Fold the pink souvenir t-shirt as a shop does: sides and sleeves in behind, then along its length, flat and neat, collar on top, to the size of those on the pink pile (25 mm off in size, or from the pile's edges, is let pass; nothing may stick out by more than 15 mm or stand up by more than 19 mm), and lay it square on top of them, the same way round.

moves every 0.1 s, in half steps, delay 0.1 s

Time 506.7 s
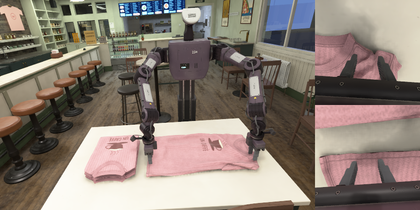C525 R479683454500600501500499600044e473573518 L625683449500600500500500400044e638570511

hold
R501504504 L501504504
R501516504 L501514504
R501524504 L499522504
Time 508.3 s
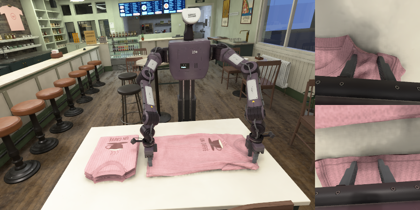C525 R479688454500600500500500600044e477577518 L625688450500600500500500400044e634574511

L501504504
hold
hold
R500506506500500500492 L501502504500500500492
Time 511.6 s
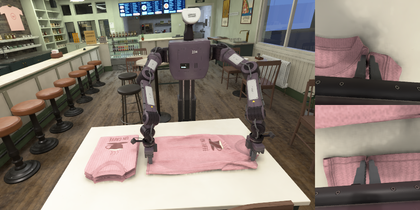C525 R479688454500600500499500600006e477577518 L625688449500600500500500400006e634574511

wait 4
R500506506
hold
hold
R500504506
L499506504
R500506506
L500504506
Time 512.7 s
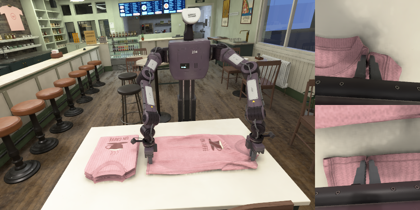C525 R479688454500600500499500600006e477577518 L625688449500600500500500400006e634574511

hold
R500504506
hold
L499506504
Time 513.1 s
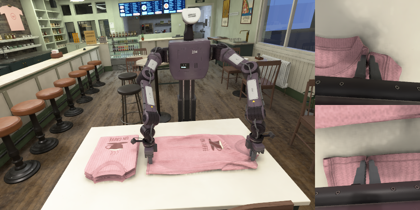C525 R479688454500600500499500600006e477577518 L625688449500600500500500400006e635574511

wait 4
R500506506
hold
hold
R500504506
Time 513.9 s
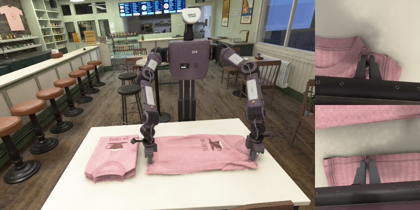C525 R479688454500600500499500600006e477577518 L625688449500600500500500400006e634574511

hold
R500506506
hold
R500504506
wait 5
R500506506
hold
hold
hold
hold
R500502506501500498507 L501502504500500500508
R500502506501500498495 L501502504500500500495
R500502506
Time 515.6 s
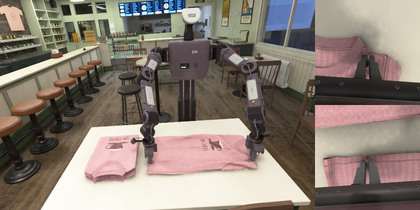C525 R479688454500600500499500600006e477577518 L625688449500600500500500400006e634574511

hold
hold
L498500506
hold
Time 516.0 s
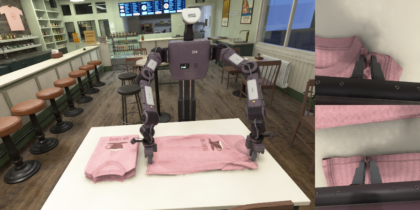C525 R479688454501600500499500600004e477577518 L625688449500600500500500400008e635574511

hold
hold
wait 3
R499496508499502502500 L500496506500498500500
R499488510497502501500 L499488508
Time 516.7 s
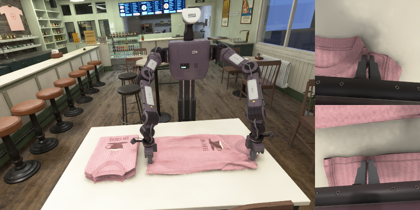C525 R479688454500600500499500600004e477577518 L625688449500600500500500400004e635574511

R498478514 L500476513498498499500
R499468516498500499500 L503466518
R499456516497500501500 L503458524498500499500
R500448519496500501500 L503448524496500499500
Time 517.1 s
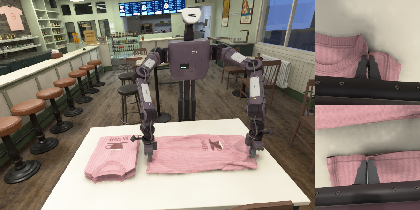C525 R479684455500600499500501600004e469572519 L625684451500600499501499400004e641570512

R499438521496500499500 L502438526496500501500
R498432520496500499500 L501432528496500501500
R498426520494500500500 L502426526496500501500
R499424521494500500500 L504422527496500501500
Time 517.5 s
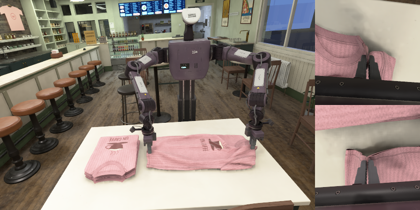C525 R479671459500600495500505600004e458563524 L625671456500600495501495400004e653561517

R499420521494500500500 L504420527494500500500
R499420521494500500500e470456526 L502420526494500500500
R498420518494500500500 L503422524494500500500e527460528
R498422518494500500500 L503422522492500499500
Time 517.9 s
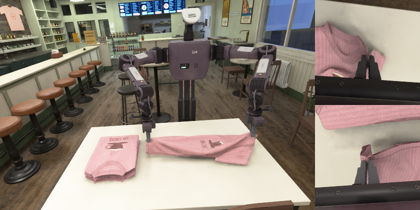C525 R478654463500599490500510599004e448553531 L626654462500600490501490400004e663553525

R499422516492500499500 L502420520492500499500
R499422515492500499500 L502420520492500499500
R498420512492500499500 L501420515492500499500
R499420508492500499500 L501420511492500499500
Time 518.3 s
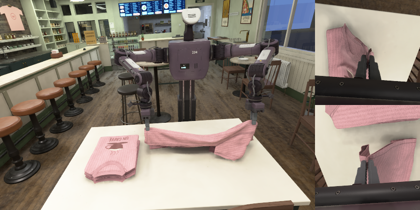C525 R478636466500599484500516599004e442546538 L627636466500599484500484401004e669546534

R501420504491500501500e492470518 L500422506492500499500
R499420502491500501500e494468517 L499422502492500499500e505468516
R501420498489500501500e498462518 L501420498491500501500e501462515
R499420497489500501500e501462517 L501418498489500501500e501462517
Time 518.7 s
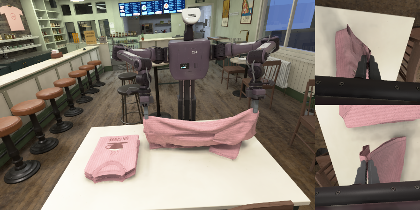C525 R478619467500597477500523597004e439539544 L627619467501597477500477403004e672541539

R499418496489500501500e501462515 L499418496488500498500e498462514
R500418494490500499500e505460516 L498418493488500498500e494460511
R501420492487500500500e508460515 L499420491489500501500e492462512
R501420490487500500500e510458516 L499420489489500501500e491462514
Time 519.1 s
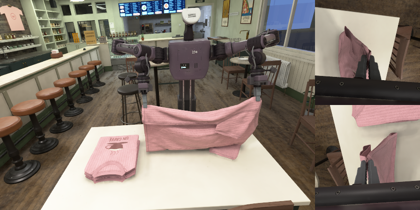C525 R478601465500595469500531595004e438531549 L627601465501595469500469405004e673533544

R501420490487500500500e511464512 L499420489487500500500e490462511
R500422487487500500500e508472509 L500420487487500500500e491466510
R499424485487500500500 L501422484487500500500e486462510
R500426481489500501500e516470503 L501426479487500500500e483462507
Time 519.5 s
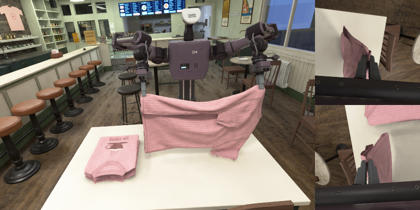C525 R478584463500592461500539592004e439523553 L627584462500592461500461408004e672525547

R500430475489500501500e523464501 L498430474487500500500e481470500
R500432468487500500500e522468497 L499434470487500500500
R500440468489500501500 L501442471490500499500
R501450473489500501500 L501450473490498499500
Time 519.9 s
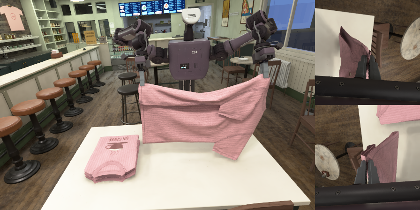C525 R478568457500588453500547588004e443516554 L626568456500588453500453412004e668518549

R499460479492500499500 L499460477492500499500
R499468483494500500500 L499466483494500500500
R500476487496500501500 L499476489496500501500
R500484494496500501500 L500484494496500501500
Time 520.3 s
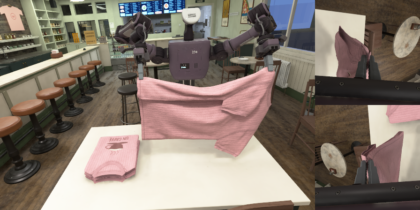C525 R478559451500586448500552586004e446514552 L627559451501586449500449414004e665515547

R501492498 L501492498
hold
hold
hold
